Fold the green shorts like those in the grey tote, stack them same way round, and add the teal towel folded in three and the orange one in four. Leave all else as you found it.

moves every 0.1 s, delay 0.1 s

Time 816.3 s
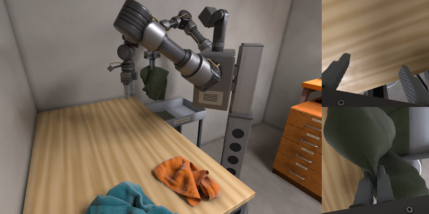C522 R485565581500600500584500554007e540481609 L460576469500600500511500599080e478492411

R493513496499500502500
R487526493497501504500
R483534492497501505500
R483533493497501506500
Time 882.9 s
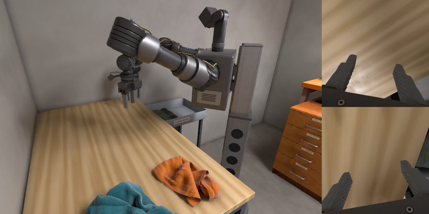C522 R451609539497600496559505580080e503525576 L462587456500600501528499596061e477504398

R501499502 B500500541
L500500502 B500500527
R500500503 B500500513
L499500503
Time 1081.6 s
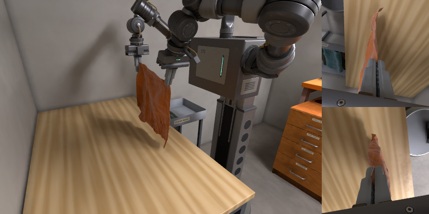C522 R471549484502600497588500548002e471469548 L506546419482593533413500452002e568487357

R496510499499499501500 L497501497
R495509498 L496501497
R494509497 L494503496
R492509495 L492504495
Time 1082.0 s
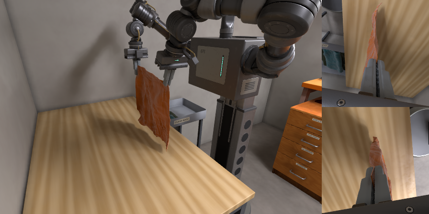C522 R469553483501600496587501548002e470471547 L505547417482593533412500452002e568488357

R489508493 L489507494
R486508492 L486509492
R485509492 L485511491
R484509491 L484510491
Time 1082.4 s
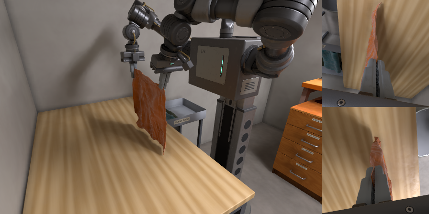C522 R463556480501600497587500548002e468474544 L500550414482593533412500453002e565490358

R484508491 L484510491499499501500
R484509491499500501500 L484509491
R484509491499500502500e498504491 L484509491499500502500
R484509491e499503490 L484509491499500502500
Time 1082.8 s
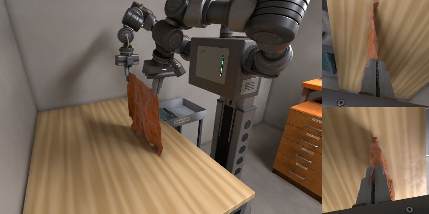C522 R457560476501600496588502548002e466477540 L493554411481593532412499452002e561492359

R484509491499500502500 L484510491
R484511491 L484511491499500502500
R483513491499500503500 L483513491499500502500
R483515491498500503500 L483514491498500503500e493506502
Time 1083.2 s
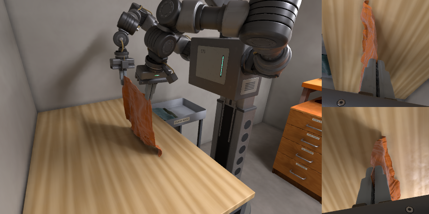C522 R450564473498600495588504548002e465479535 L486559407479593531412496453002e558495360

R483516490498500504500 L483516490498499503500e493506502
R483517490498499504500 L483517490498499504500
R484518491498499504500 L484519491498500504500
R484519491498500503500 L484519491498500504500
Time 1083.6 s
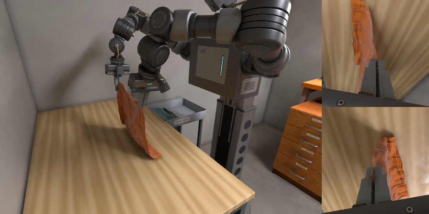C522 R443571469493599493587509548002e463484532 L480566404474592529412491453002e555498360

R485519491498500503500 L484519491498500503500
R485519492498500504500 L484518492498499503500
R486518492497500504500 L486518492498499504500
R487517492497500504500 L487518492498500504500
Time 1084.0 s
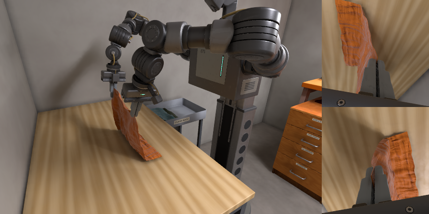C522 R437579466489599490587515548002e460490529 L473573400470592526413485453002e552503361

R487516493498500504500 L488517493498500504500
R488517493498500504500 L488517493498500504500
R488517493498500504500 L488517493498500504500
R489517494498500504500 L488516493498500504500
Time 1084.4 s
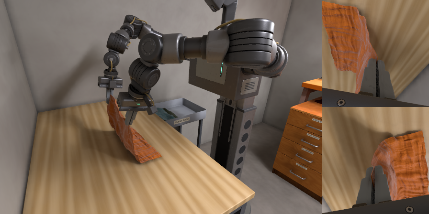C522 R433585463485598488586519547002e459494528 L469579398466591524414481453002e551507361

R489516494498500504500e498509495 L489516494498499504500
R490516494498500503500 L490516494498499504500
R490515494497500503500 L490517494498500503500
R491515495497500504500 L491515495498500503500
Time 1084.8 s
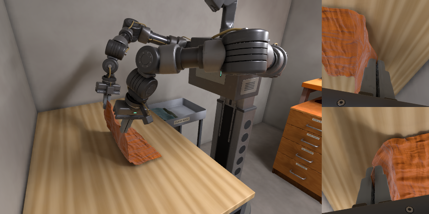C522 R428592461480597485585524547002e458498525 L464586395462590522415475453002e549512361

R494510497 L494510498
Le499499501
L500499499499500501500
R501499500
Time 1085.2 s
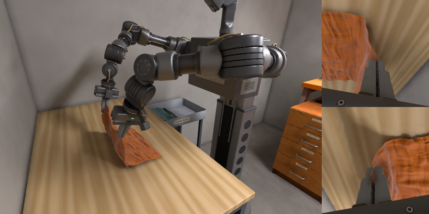C522 R426595460477596483584528546002e457502525 L462590394460589520416472454002e548514361

hold
L500500500
hold
hold
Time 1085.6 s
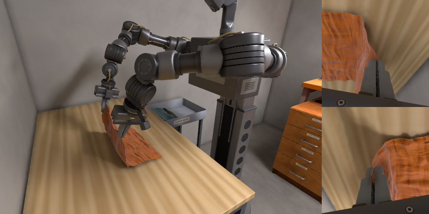C522 R426595460477596483584528546002e457502525 L462589394460589520416472454002e548514361

hold
R503502502499500502500 L506502503499500502500
R506504504498500504500 L512505506497500504500
R510506505497499506500e496504513 L516507508496499506500
R512507506497499506500e494510515 L517507509496499506500
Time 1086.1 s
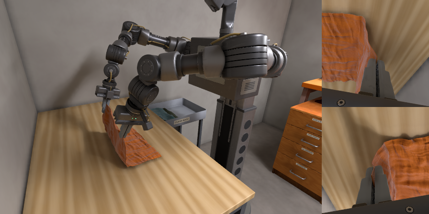C522 R428596460474595482583531546002e456502528 L465591395457588518417468455002e551515358

R512509507497500506500e494512514 L517509510497500506500
R511510507497500506500e496508510 L517511510497500505500
R513512507496500506500 L519514510496500505500
R515513508496500506500 L521515510495499506500
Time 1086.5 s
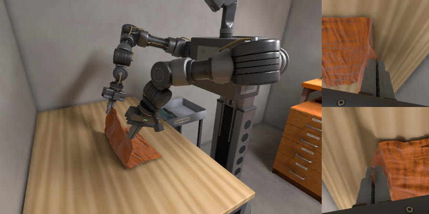C522 R432599463467592478580539545002e455505531 L471594399450586514420460456002e555517355

R517516509496500507500 L524518512495499506500
R517518510497500507500 L524519512495499506500
R517518509496500507500 L523521512495499506500
R516517508496500506500 L521521511495499506500
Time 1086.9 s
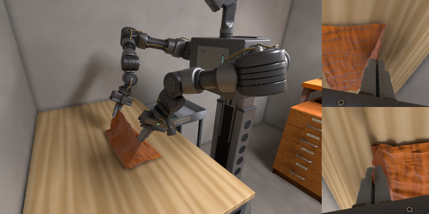C522 R439606467458587473576550542002e453511533 L481602404442581507424450458002e558524353

R515517508497500505500 L519520510496499505500e499515500
R513516507498500505500e498519498 L517519509496499504500e497515500
R512515506498500505500e497525500 L515519509496499504500
R511514505497500505500 L515519508496499503500
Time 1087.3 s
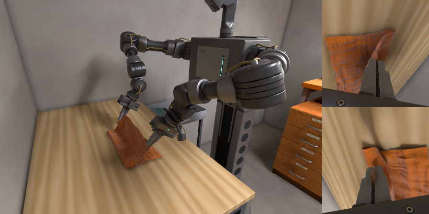C522 R445613469452582470572557540002e452519533 L489610408437578501428443460002e557531353

R509513505497500505500 L513517506496499503500
R509512505497500504500 L511516505496499504500
R508511504498500503500 L510516505497500504500
R508511504499500503500 L509514505498500503500
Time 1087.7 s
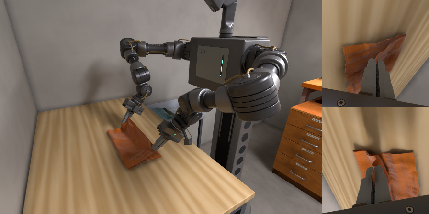C522 R448618471447578467568562538002e452524533 L493616410434575497431438462002e557537354

R507510503499500503500 L508512504498499502500
R506510503499500502500e500517501 L507512503498499502500
R505509503498500502500e499518505 L505511503498499502500
R504508503498500502500e500517506 L504509502498500502500
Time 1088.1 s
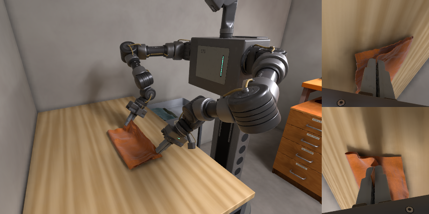C522 R451622473445576466566565537002e452532532 L497622412431572494434434464002e559547354

R503505502499500502500e500512502 L503505501
R502502501
hold
hold
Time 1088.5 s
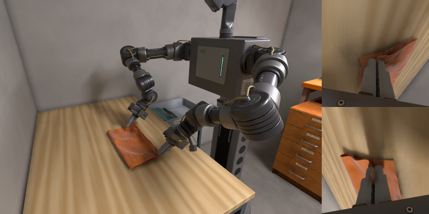C522 R452624473443574465565567536002e452535532 L498624412430571493435433464002e561549353

hold
hold
L500500500
R500499500500500500510 L500500500500499500510
R500499500500500500506 L500499500500499499506
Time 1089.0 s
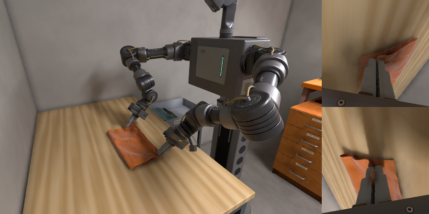C522 R452624473443574465565567536002e452535532 L498624412430571493435433464002e560549354

R500498500500500500509 L500498500500499499510
R501498500 L500497501
R501498500499500500511 L501498500500499499506
R502498500 L501499500
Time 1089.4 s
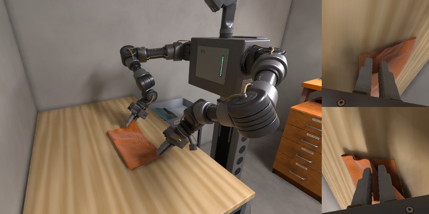C522 R453623473443574465565567536017e452534532 L498623412431572492435434463017e558547355

R503499502 L502500501500499498500
R505500503501500499500 L504500503500499497500
R508500506501500499504 L507500504500499496503
R512500508501500498500 L510500505500499495500
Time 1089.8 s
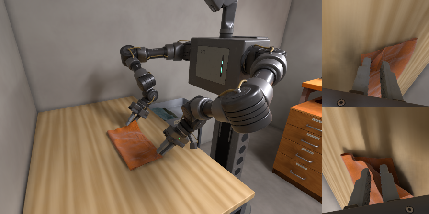C522 R455623474444575465566566536021e452534531 L499623413434575492433436462020e553544357

R515500509 L512501506500499495500
R515500509501500498500 L512500506501499496500
R514501508501500498503 L511501505501499496504
R512501507 L509500503500498496500
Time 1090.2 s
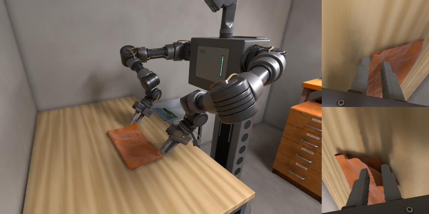C522 R460623478446577465567564537024e452534527 L504623415438578492430441461024e547541362

R510499505503499499503 L505498502499500495500
R508495503505496498500 L502495500498503493500
R507490500507494498500 L501490497498506491505
R507485498507494498500 L500485496498507491500
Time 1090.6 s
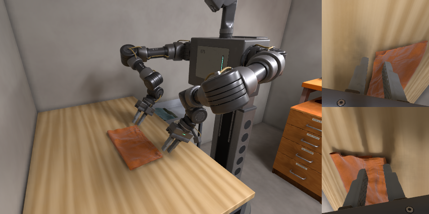C522 R464622479449579467567561542027e453532524 L505622415444583492425445463029e543537365

R508480495507494498505e504470488 L499480495498507491500
R509478494507494498500e507460483 L498478494497507491500
R509479492508494498500e508462483 L497479493497507491505
R508482491508494498500e507470488 L496482493497507491500
